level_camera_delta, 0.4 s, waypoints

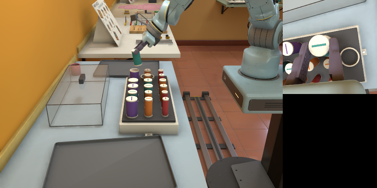R -20 318 1094, -67 74 2, 1 -2 100, 30. Base. Camera 514, 0 43 90, 100 0 0

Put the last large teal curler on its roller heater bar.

R494524441500499521490 B500500500
